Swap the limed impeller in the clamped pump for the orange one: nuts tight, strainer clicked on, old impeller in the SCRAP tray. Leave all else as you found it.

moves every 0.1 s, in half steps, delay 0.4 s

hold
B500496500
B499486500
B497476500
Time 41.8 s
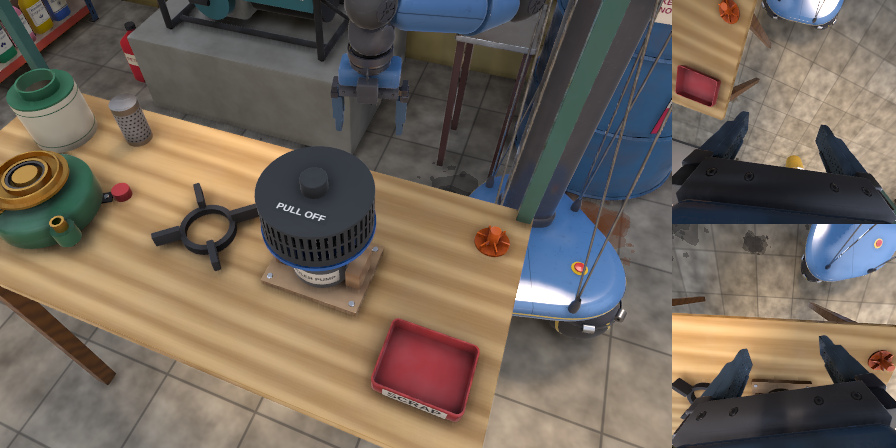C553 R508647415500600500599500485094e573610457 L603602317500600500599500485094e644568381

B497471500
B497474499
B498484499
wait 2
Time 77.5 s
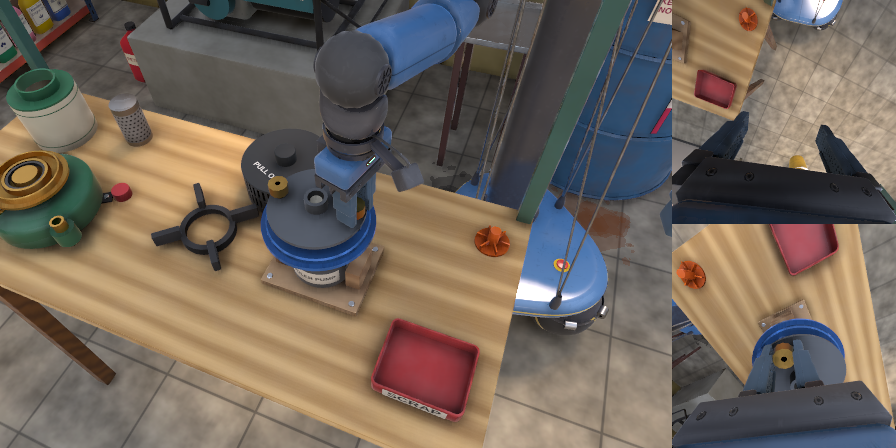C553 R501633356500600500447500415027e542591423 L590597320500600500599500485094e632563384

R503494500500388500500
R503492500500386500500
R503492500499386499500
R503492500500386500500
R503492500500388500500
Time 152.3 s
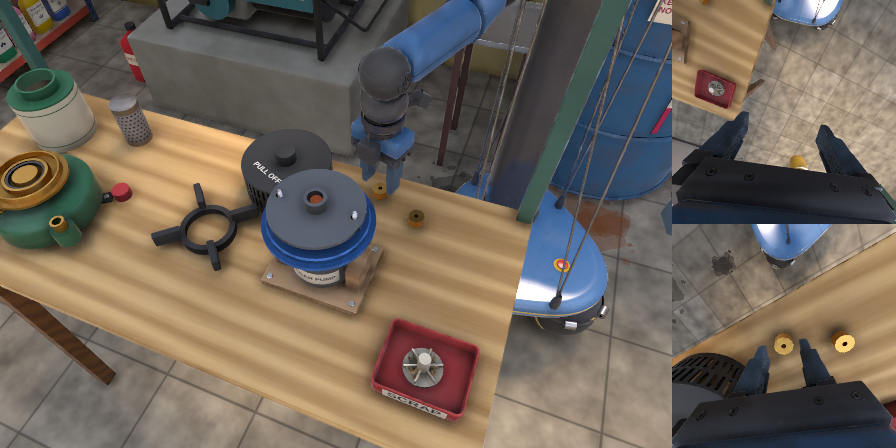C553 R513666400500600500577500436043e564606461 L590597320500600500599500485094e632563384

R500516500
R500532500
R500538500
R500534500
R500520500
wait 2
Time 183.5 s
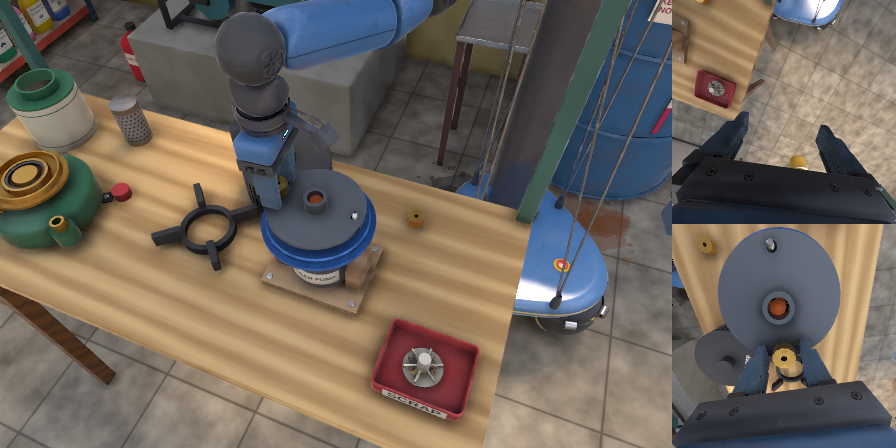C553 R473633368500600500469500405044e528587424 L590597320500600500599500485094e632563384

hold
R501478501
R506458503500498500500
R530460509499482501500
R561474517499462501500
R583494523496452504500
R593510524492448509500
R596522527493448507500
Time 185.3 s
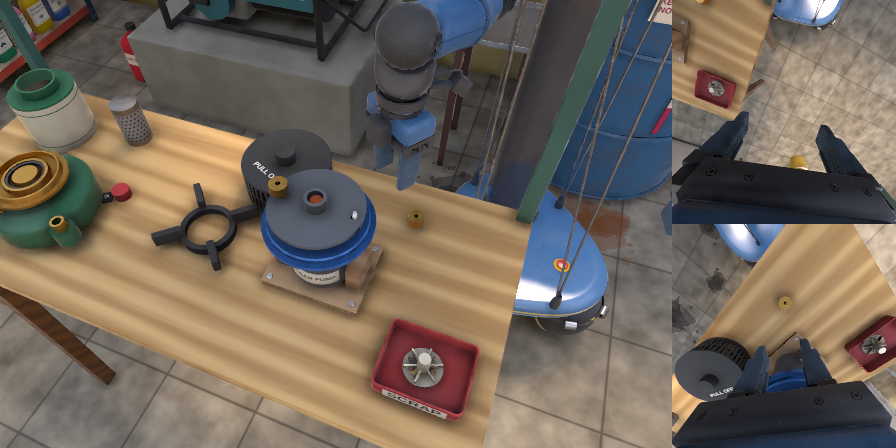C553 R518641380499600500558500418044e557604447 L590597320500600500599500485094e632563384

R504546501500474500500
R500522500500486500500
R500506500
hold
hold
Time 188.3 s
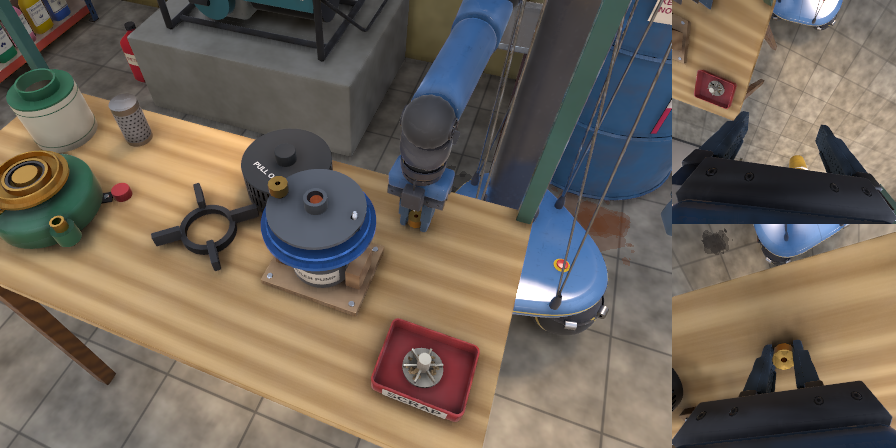C553 R528675383500600500590500456027e562605454 L590597320500600500599500485094e632563384

hold
R500488500
R500472500500494500500
R497448497500462500500
R491426492501428501500
R482414481501406501500
R474410472501394499500
R468410467501390499500
R464412463500390500500
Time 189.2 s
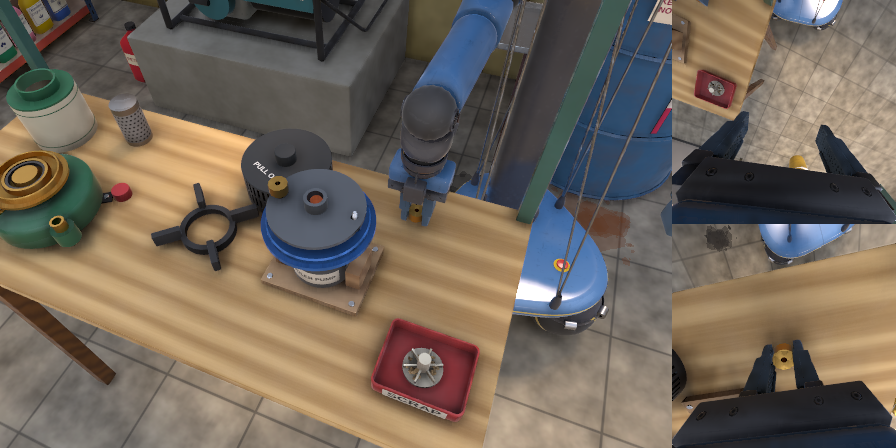C553 R527669383500600499595499468026e563605455 L590597320500600500599500485094e632563384

R459416462497390503500
R458418460495392506500
R459422459492396512500
R458424455489398514500
R450430451491396516500
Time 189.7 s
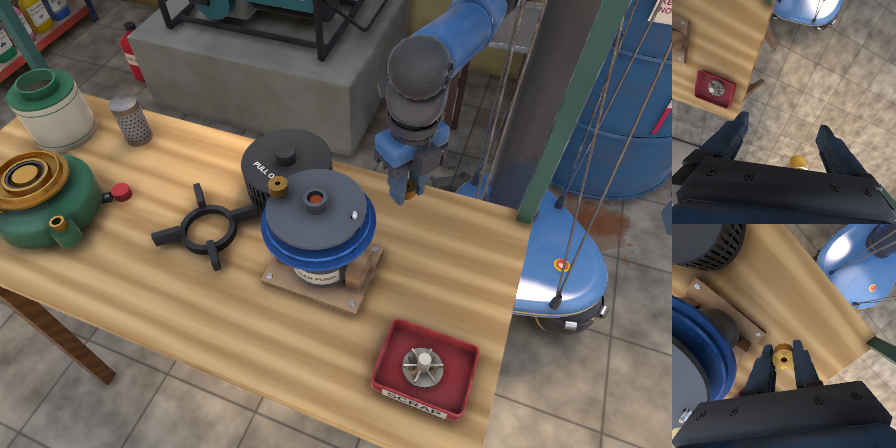C553 R520645375500600500580500560026e557603444 L590597320500600500599500485094e632563384

R449444449496394516500
R456490456510400507500
R467534468520408499500
R483548486518428495500
R496540499514450494500
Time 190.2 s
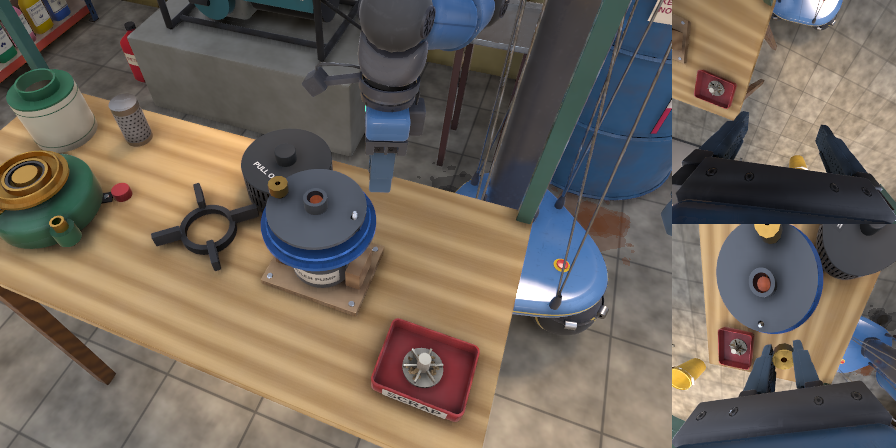C553 R508624363494599490492509599026e548598432 L590597320500600500599500485094e632563384

R502522504507474496500
R503506503501492499500
hold
hold
R500500500
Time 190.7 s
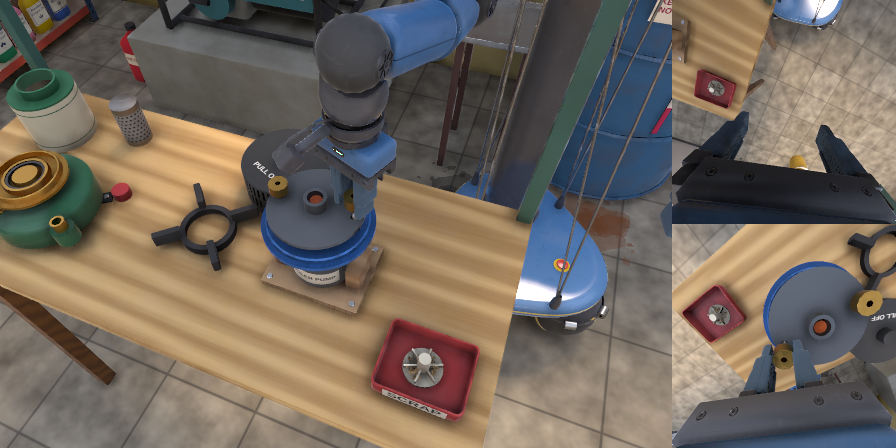C553 R500629356499600500426499567026e541591422 L590598320500600500599500485094e632563384

R500504500
R501514501
R501518501
R501512501
hold
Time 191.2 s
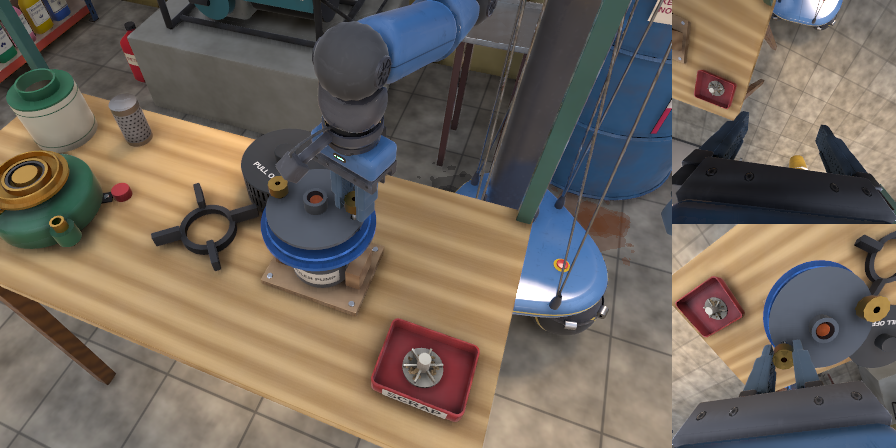C553 R501630356500600501424500565026e541591422 L590597320500600500599500485094e632563384

hold
hold
R500506503501546501500
R500506503501594501500
R500506503501612501500
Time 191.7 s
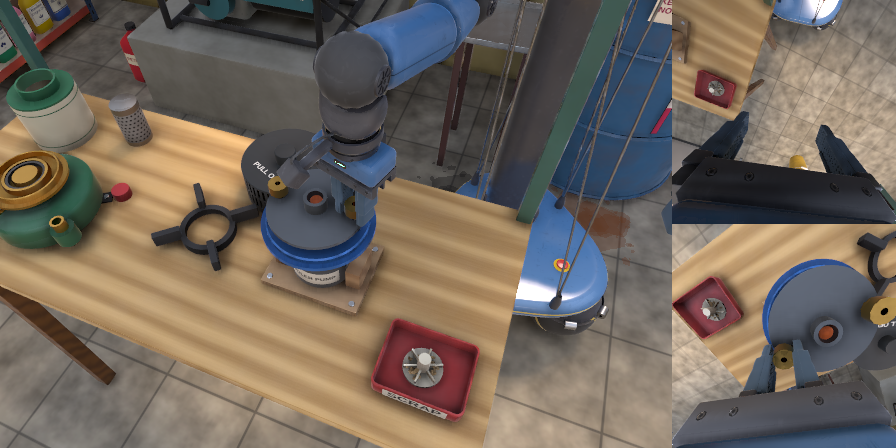C553 R501633356500600501424500565026e541591422 L590597320500600500599500485094e632563384

R500506503501614501500
R500506503501614501500
R500504503501614501500
R500504503501616501500
R501504501501614501500
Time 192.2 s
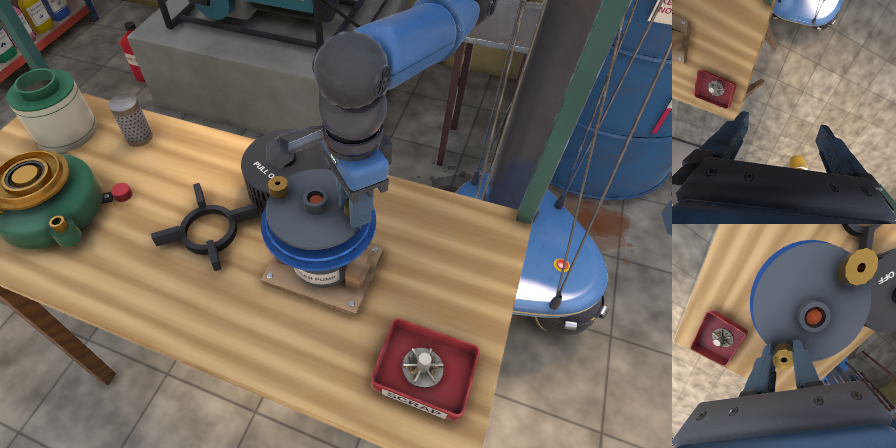C553 R501633356500600501469500595026e541591422 L590597320500600500599500485094e632563384

R501504501501614501500
R500504503501614501500
R500504503501614501500
R500504503503614500500
R500504503503616500500
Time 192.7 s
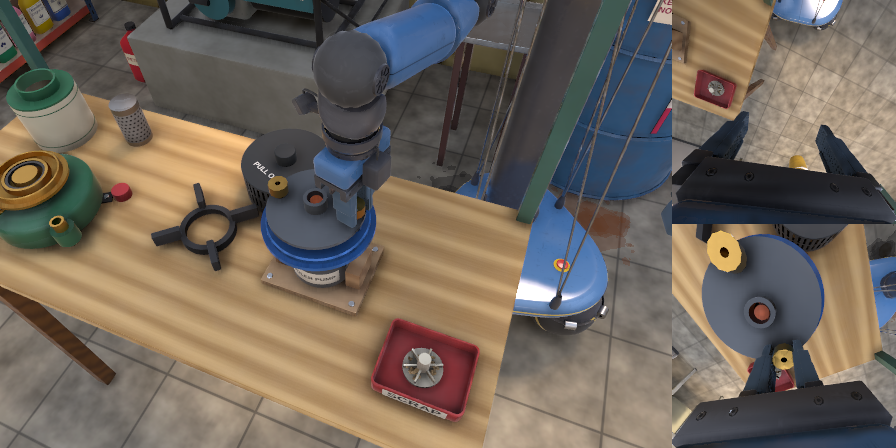C553 R501633356501600500568500573026e541591423 L590597320500600500599500485094e632563384

R500504503503616500500
R501504501503614500500
R500504500503614500500
R499504501503614500500
R499504501501614501500
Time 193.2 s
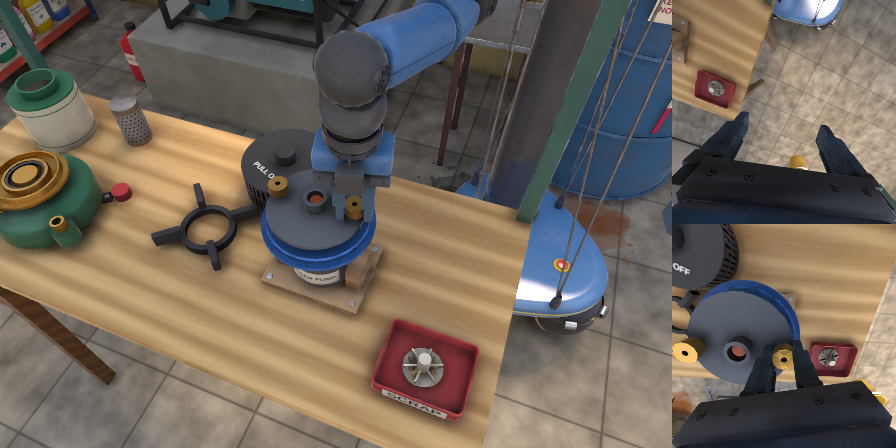C553 R501633356500600499597500475026e542591423 L590597320500600500599500485094e632563384

R499504501500614500500
R499504501500614500500
R499504501501616501500
R499504501500614500500
R499504501500614500500
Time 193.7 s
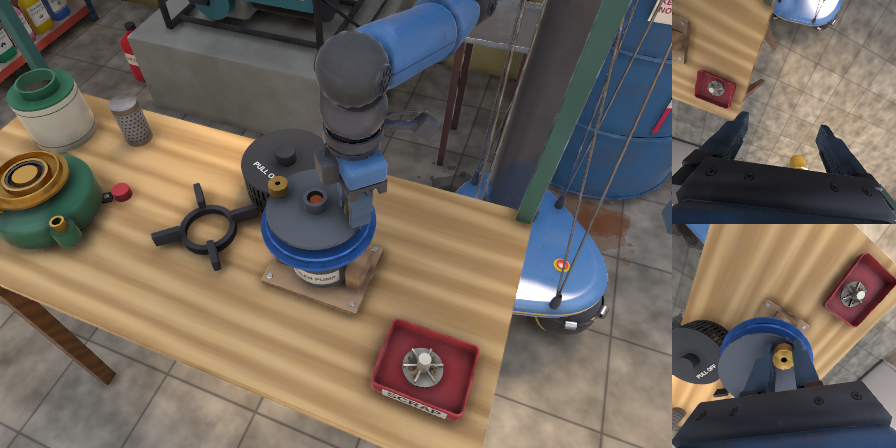C553 R501633356500600500535500406026e542591423 L590597320500600500599500485094e632563384

R499504501501616501500
R499504501500614500500
R500504503500614500500
R500504503501614501500
R500504503501606501510
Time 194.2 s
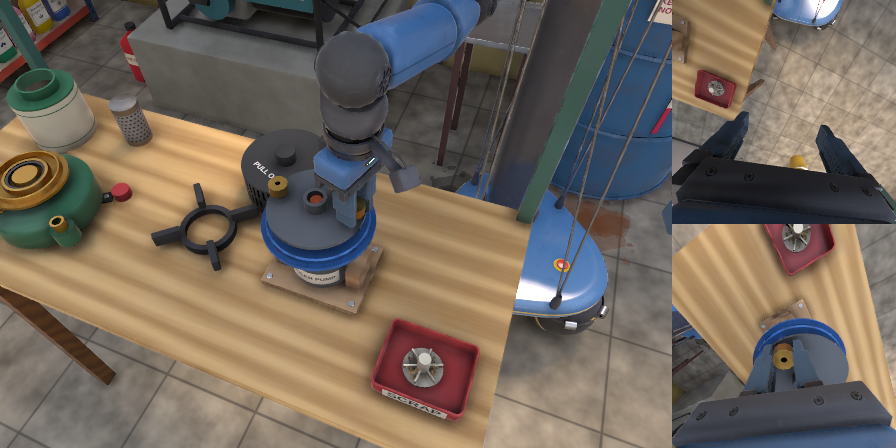C553 R501633356500600500427500432026e542591423 L590597320500600500599500485094e632563384

R500504503500568500500
hold
hold
R500500500501494501500
R500498500500454500500
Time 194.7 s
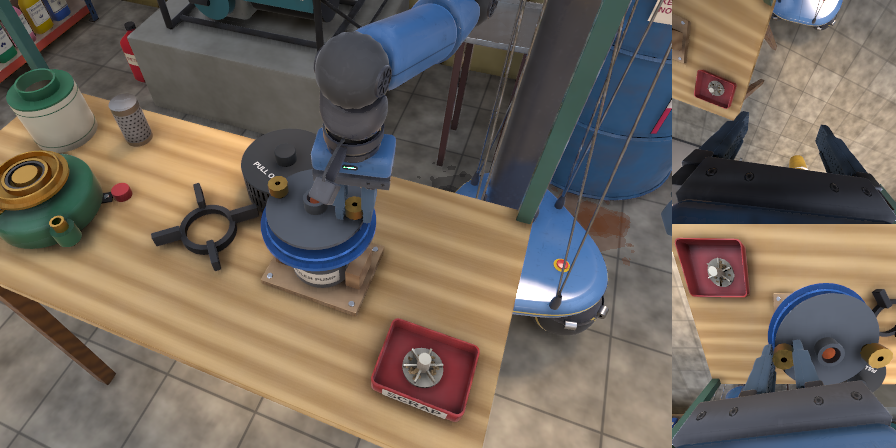C553 R501633356500600500404500529026e542591423 L590597320500600500599500485094e632563384

R500498500500410500500
R501500501500390500500
R501500501500388500500
R500498500501388499500
R500498500501386499500
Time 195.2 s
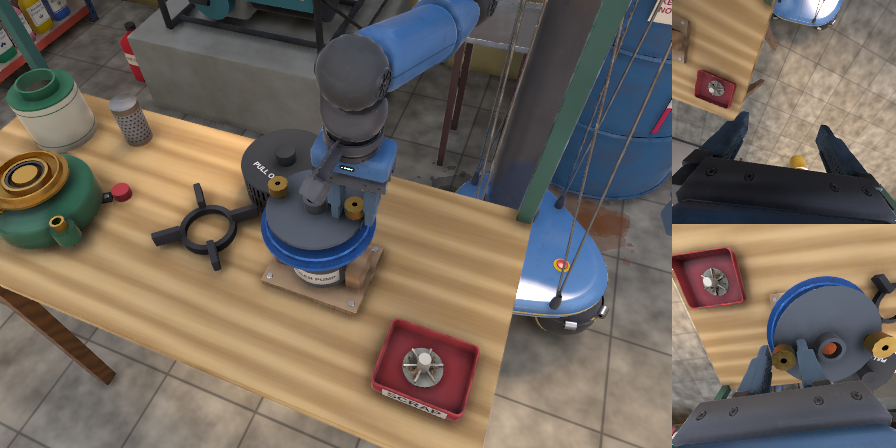C553 R501633356500600501403500525036e542591423 L590597320500600500599500485094e632563384

R500498500499386499500
R500500500499388499500
R499500501500388500500
R501498501500386500500
R501498501501388499500
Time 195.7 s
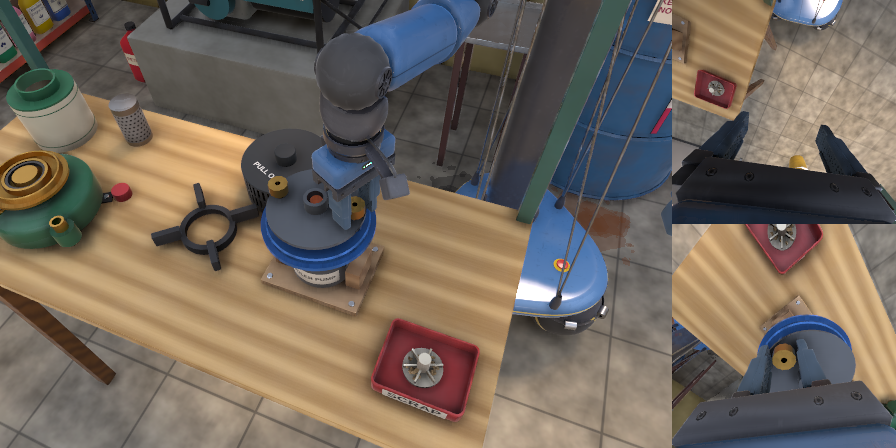C553 R501633356500600501431500428036e542591423 L590597320500600500599500485094e632563384

R500498500501388499500
R500498500500386500500
R500500500500386500500
R501500501500388500500
R501498501500388500500
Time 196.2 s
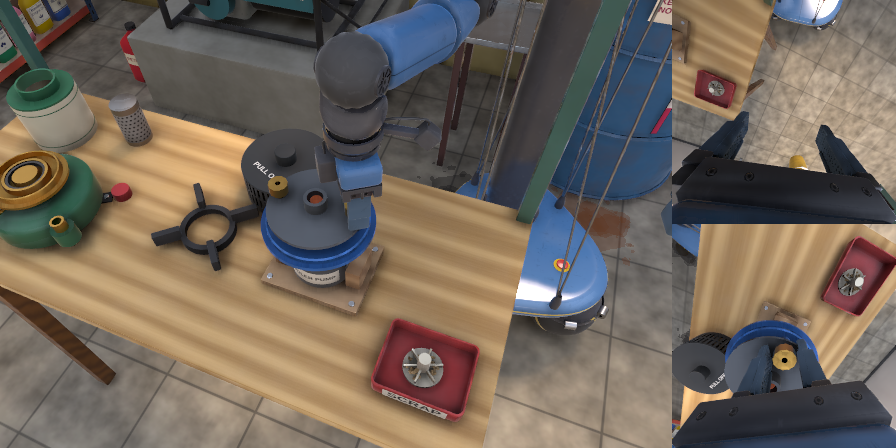C553 R501633356500600500529500404036e542591423 L590597320500600500599500485094e632563384

R500498500501388499500
R500500500501388499500
R500500500500386500500
R500498500500386500500
R500498500500388500500
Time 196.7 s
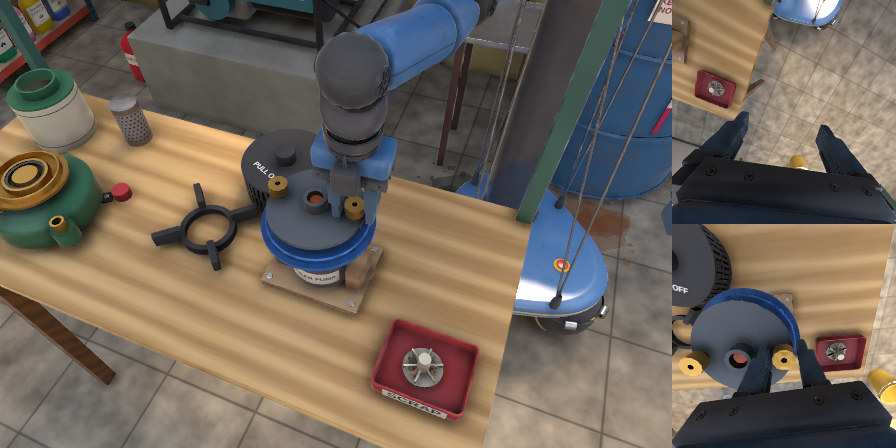C553 R501633356500600500598500480036e542591423 L590597320500600500599500485094e632563384

R500498503500388497500
R500500503501388499500
R500500500500388500500
R500498500499386499500
R500498500499386499500
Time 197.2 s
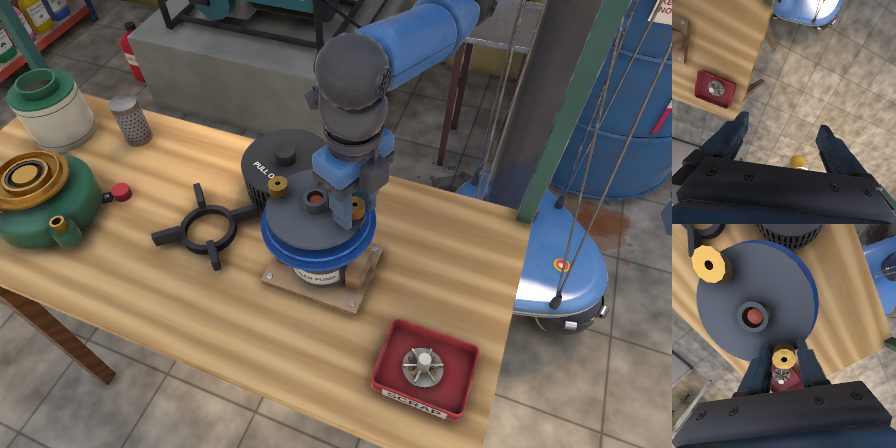C553 R501633356500600501565500576036e542591422 L590597320500600500599500485094e632563384

R500498500500388500500
R500500500500396500463
R500500500500434500500
hold
R501498501500496500500
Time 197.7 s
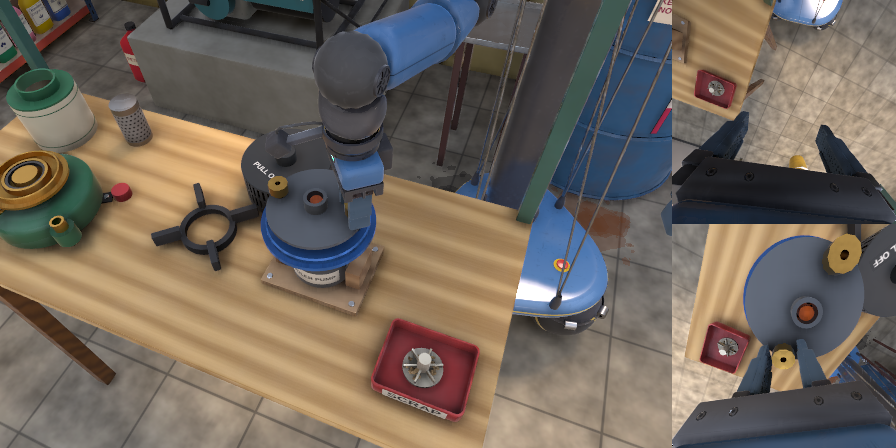C553 R501633356500600501464499593036e541591423 L590597320500600500599500485094e632563384

hold
hold
hold
hold
hold
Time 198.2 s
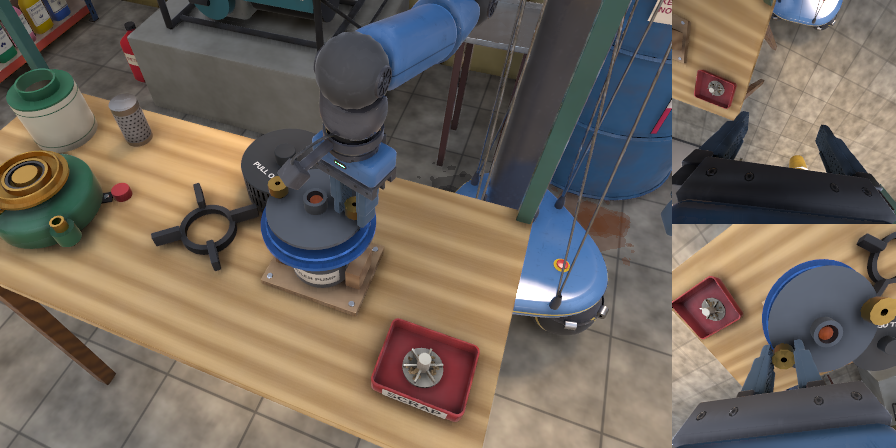C553 R501633356499600501423499564028e542591422 L590597320500600500599500485094e632563384

R500498503500548500500
R500498503500596500500
R500498503500612500500
R501498501500612500500
R501498501501612501500
R501498501501614501500
R500498503500614503500
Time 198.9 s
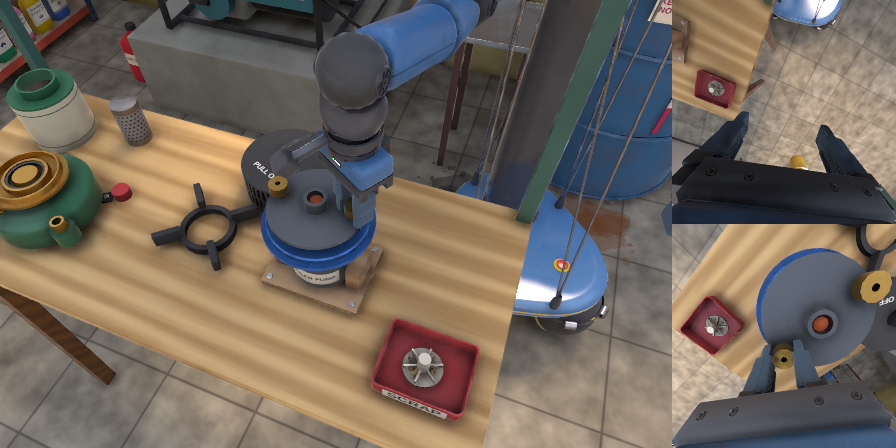C553 R501633356500600501450499587027e542591423 L590597320500600500599500485094e632563384

R500498503501612501500
R500498503501612501500
R501500501501614501500
R501500501501614501500
R500500500501612501500
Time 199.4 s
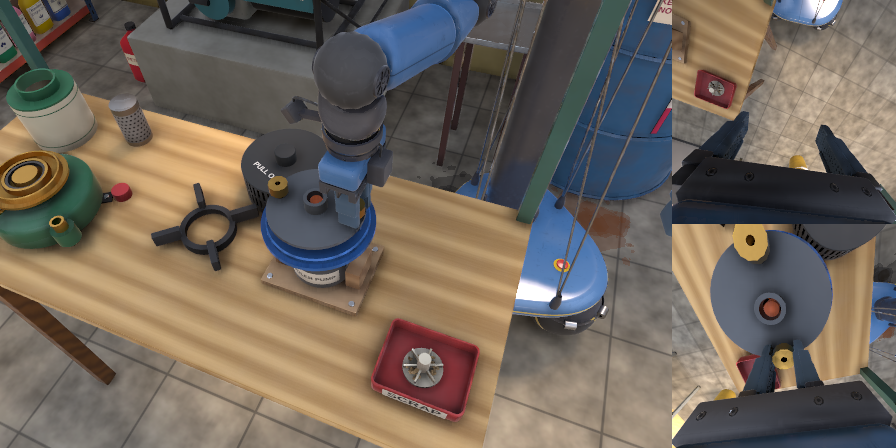C553 R501633356500600501543499590027e542591423 L590597320500600500599500485094e632563384

R499500501501612501500
R499500501501614501500
R499500501501614501500
R500500500501612501500
R499500501501612501500
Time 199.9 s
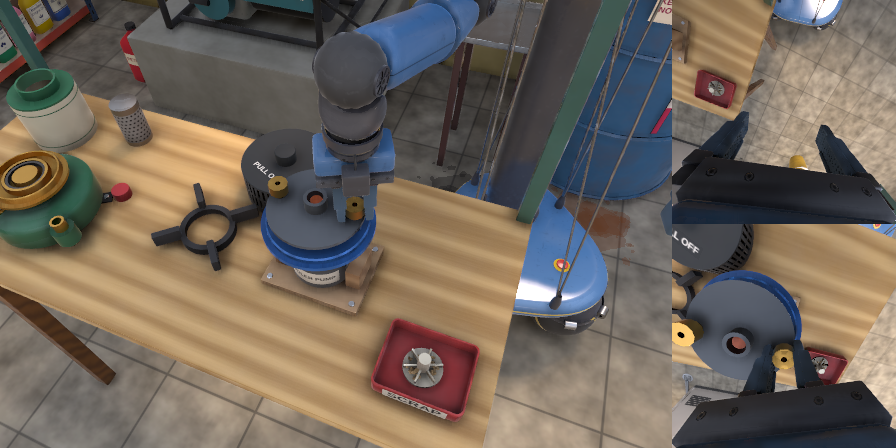C553 R501633356500600500600500496027e541591423 L590597320500600500599500485094e632563384

R499500501501612501500
R499500501501614501500
R499500501501614501500
R499500501501612501500
R499500501501612501500
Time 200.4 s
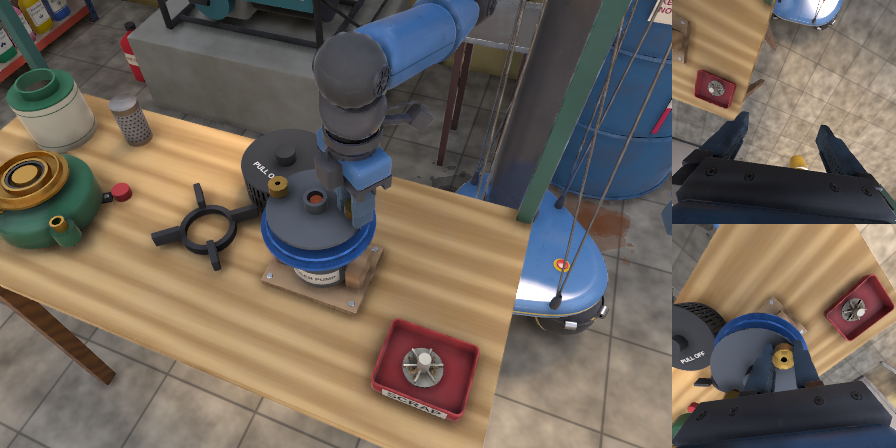C553 R501633356500600500554500416027e541591423 L590597320500600500599500485094e632563384

R499500501501614501500
R499500501501614501500
R499500501501612501500
R500500503501612501500
R500500503501614501500
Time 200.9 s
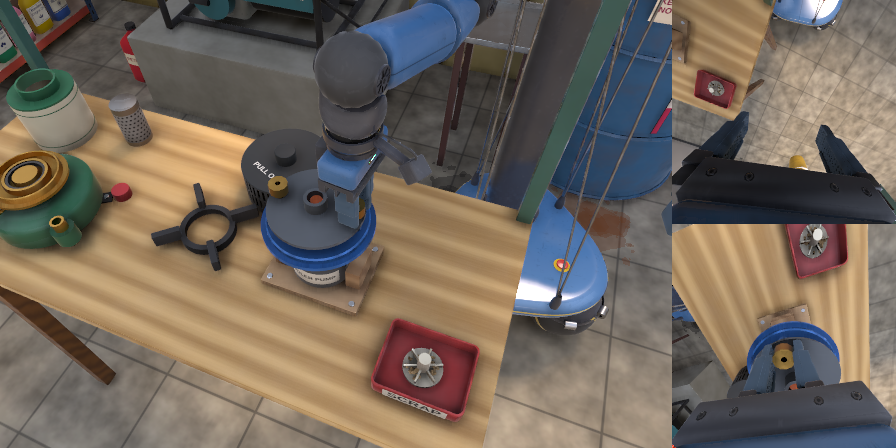C553 R501633356500600499443500418027e542592423 L590597320500600500599500485094e632563384

R500500503503606500510
R500500503503566500509
hold
hold
hold
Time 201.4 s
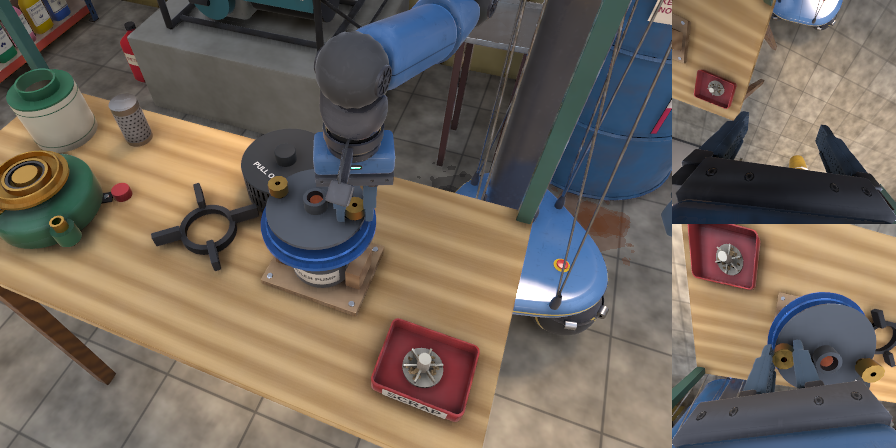C553 R501633356500600500401500511027e542592423 L590597320500600500599500485094e632563384

R500498500500500500500
R501498499500492500500
R501498499500452500500
R500500500500410500500
R499500501500392500500
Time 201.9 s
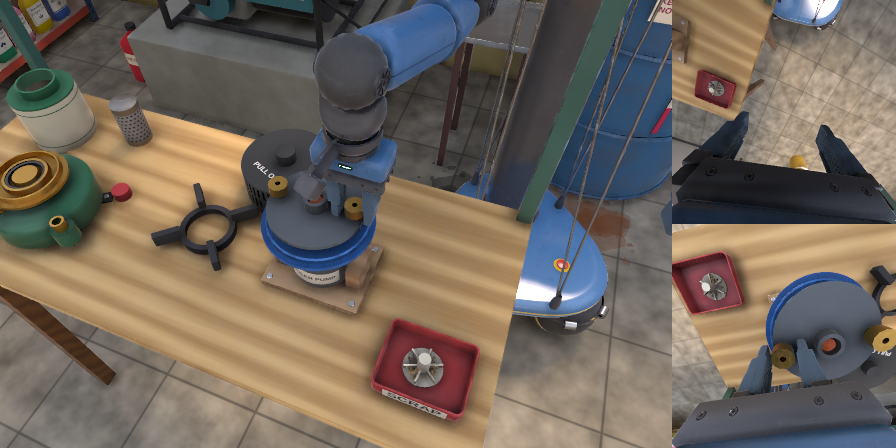C553 R501633357500600501408500539036e542591423 L590597320500600500599500485094e632563384

R500498500500388500500
R500498500499388499500
R501500501500386497500
R501500501501386499500
R500498500500388500500
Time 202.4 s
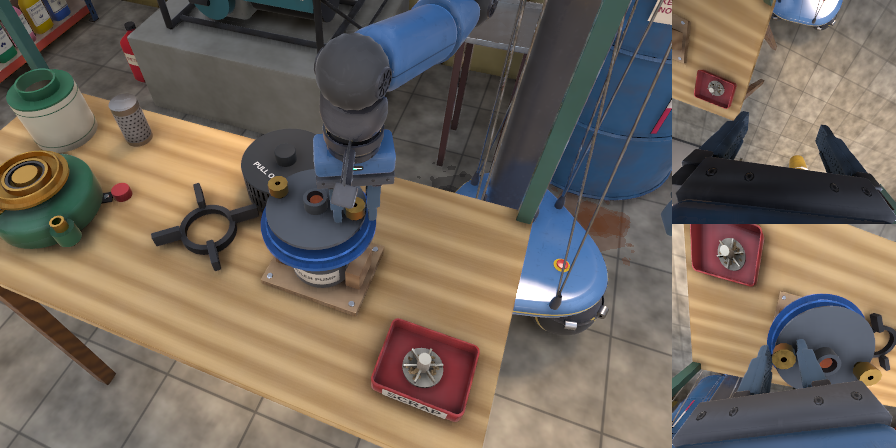C553 R501633356500600501400500495036e542591423 L590597320500600500599500485094e632563384

R500498500500388500500
R500500500500386500500
R500500500500386500500
R501500501501388499500
R501500501501388499500
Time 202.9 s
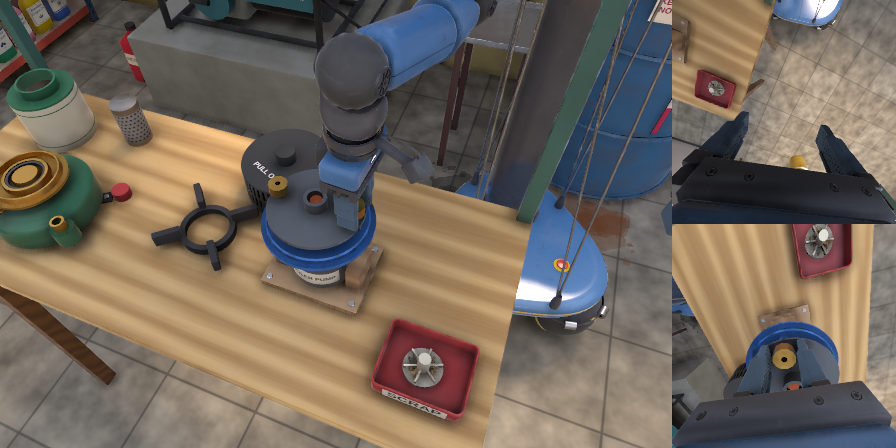C553 R501633356500600500466500406036e542591423 L590597320500600500599500485094e632563384

R500498500500388497500
R500498500499388499500
R499500501500386500500
R500500503500386500500
R501498501500388500500
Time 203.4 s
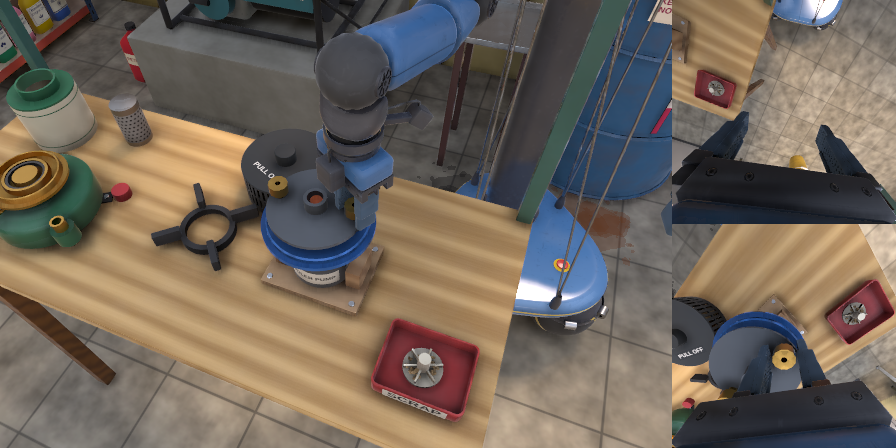C553 R501633356500600501558501419036e542591423 L590597320500600500599500485094e632563384

R500500500500388500500
R500500500501386499500
R500498500501388499500
R500498500500388500500
R500500500499386499500
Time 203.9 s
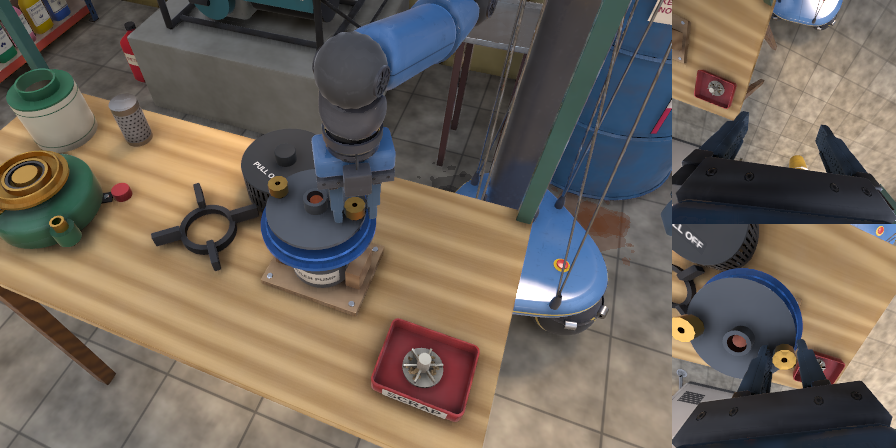C553 R501633356500600500598500522036e542591423 L590597320500600500599500485094e632563384

R501500501499386499500
R500498500500388500500
R500498500500388500500
R500500500500388500500
R501500501500394500464
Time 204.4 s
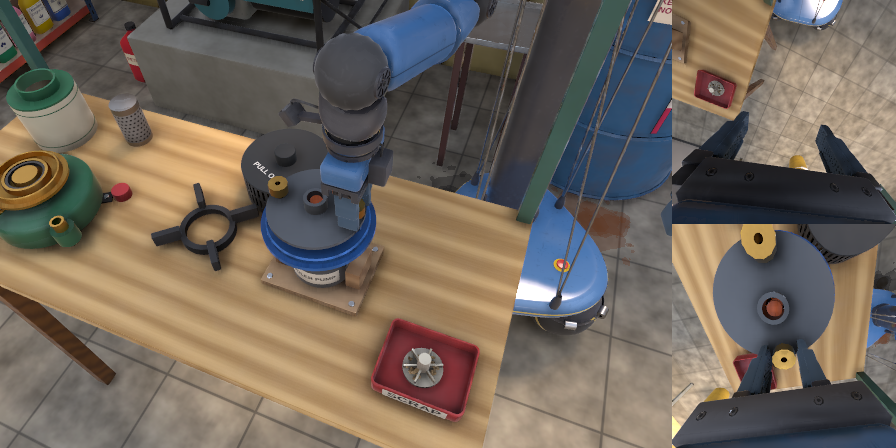C553 R501633356500600501527499596036e541591422 L590597320500600500599500485094e632563384

R501500501500434500500
hold
hold
R499498501500500500500
hold
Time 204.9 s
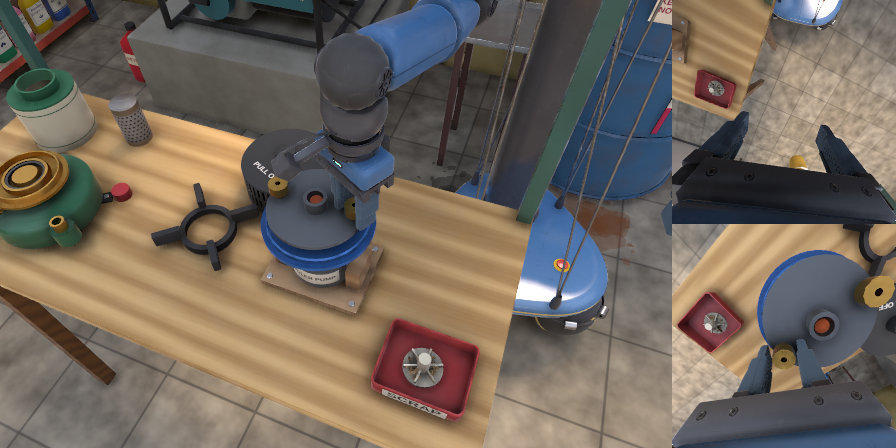C553 R501633356499600501437499578036e542591423 L590597320500600500599500485094e632563384

hold
hold
hold
R500498500500548500500
R500498500500594500500
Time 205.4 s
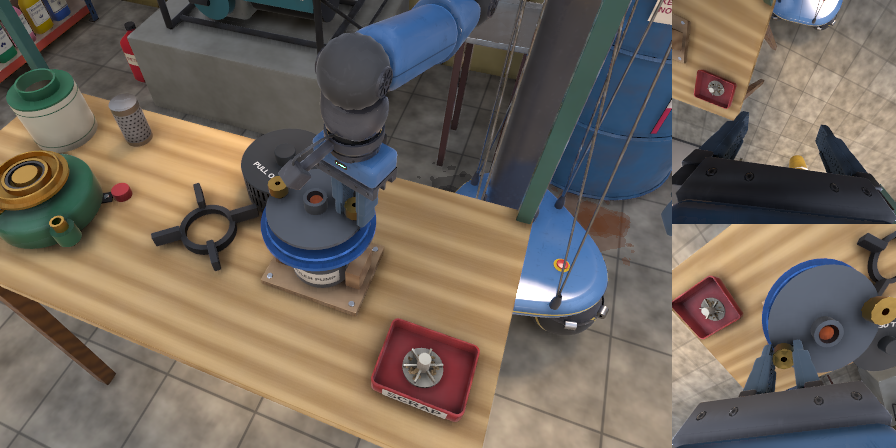C553 R501633356499600501423499564027e542591423 L590597320500600500599500485094e632563384

R500498500500610500500
R499498501500612500500
R499498501500614500500
R499498501500614503500
R499500501500612503500
R499500501500612500500
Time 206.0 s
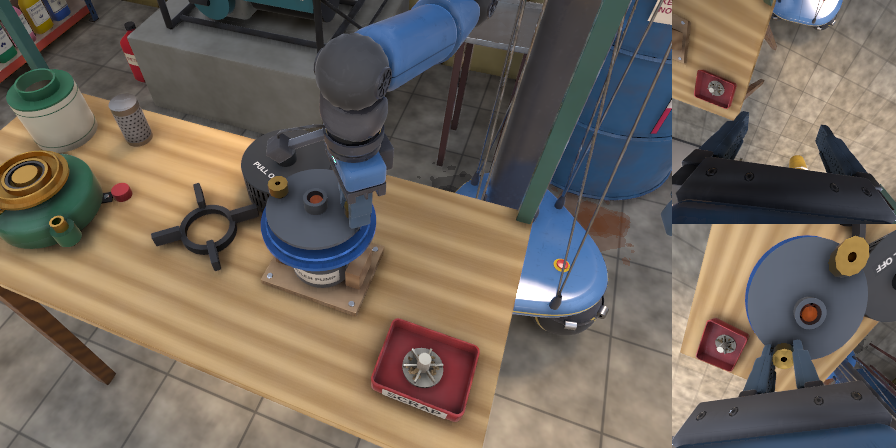C553 R501633356500600501480499598027e542591422 L590597320500600500599500485094e632563384

R499500501500614500500
R499500501500614500500
R500500503501612501500
R500500503501614501500
R500500503500614503500
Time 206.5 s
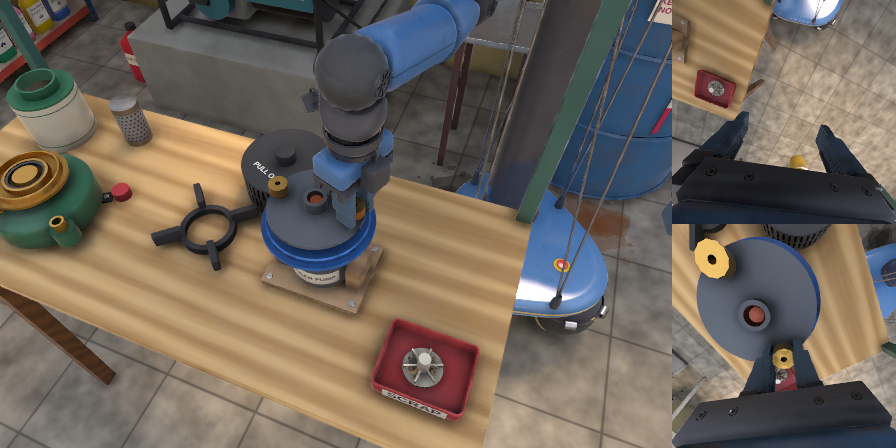C553 R501633356500600501569499573027e541591422 L590597320500600500599500485094e632563384

R500500503500612503500
R500500503501612501500
R500500503501612501500
R500500503501614501500
R500500503501614501500
